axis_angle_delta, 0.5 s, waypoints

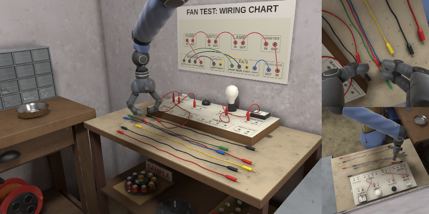R 836 -89 52, 8 5 -100, -75 66 -3, 28, tips 0 -26 159, 15 24 160, -15 25 160. Base. Camera -93 -909 496, 75 58 -32, 60 -80 -4

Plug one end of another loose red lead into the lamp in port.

position: 0.4 0.2 -0.1; rotation: 0.07 0.02 1.00 22.4; gripper: 2.8; thumb: 0.0 0.0 0.0; middle: 0.0 0.0 0.0
base: 0.0 0.0 0.0
